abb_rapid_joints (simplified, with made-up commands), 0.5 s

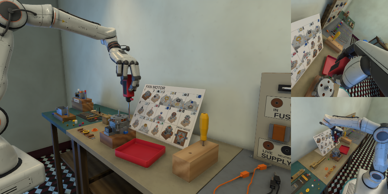R joints 7 10 88 -72 107 64, 555 -203 272, -4 -2 -100, -21 -98 3, 35, tips 22 38 176, 34 95 178, 9 95 178, -15 61 79, -32 60 72. Torso joints 399. Base. Camera -81 -742 366, 81 56 -17, 57 -82 -1
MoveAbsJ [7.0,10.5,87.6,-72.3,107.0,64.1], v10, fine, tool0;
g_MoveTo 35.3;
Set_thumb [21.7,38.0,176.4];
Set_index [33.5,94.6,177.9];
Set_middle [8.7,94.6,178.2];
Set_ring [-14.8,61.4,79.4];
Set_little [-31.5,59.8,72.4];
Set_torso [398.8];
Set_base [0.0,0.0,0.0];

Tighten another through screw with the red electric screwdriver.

MoveAbsJ [7.0,10.7,88.8,-71.7,105.7,65.5], v20, fine, tool0;
g_MoveTo 20.1;
Set_thumb [24.7,76.3,162.2];
Set_index [30.5,74.0,171.7];
Set_middle [7.9,75.6,170.3];
Set_ring [-15.1,61.7,79.1];
Set_little [-30.8,59.7,72.5];
Set_base [-0.1,-0.2,0.0];
